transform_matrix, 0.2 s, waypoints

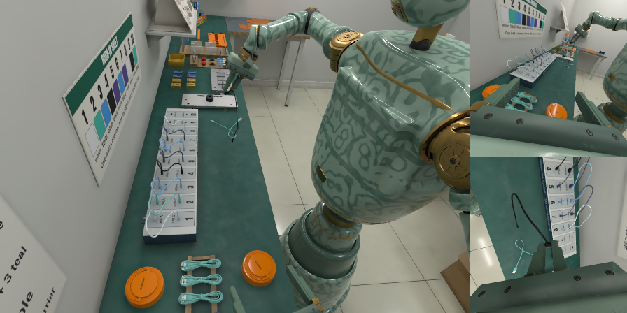R 389 -380 265, 44 6 -89, 89 5 45, 14. L 408 312 227, 22 -95 -20, -97 -23 -1, 110. Base. Camera 532 495 717, -17 -73 -66, -99 15 9
right matrix: -0.074 0.894 0.443 0.389 0.997 0.054 0.059 -0.380 0.029 0.446 -0.895 0.265; gripper: 0.014
left matrix: 0.038 -0.974 0.223 0.408 -0.201 -0.226 -0.953 0.312 0.979 -0.009 -0.205 0.227; gripper: 0.110
base: 0.000 0.000 0.000

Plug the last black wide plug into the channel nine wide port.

right matrix: -0.180 0.832 0.525 0.406 0.967 0.052 0.250 -0.393 0.181 0.552 -0.814 0.317; gripper: 0.000
left matrix: 0.025 -0.977 0.214 0.408 -0.200 -0.214 -0.956 0.312 0.979 -0.018 -0.201 0.227
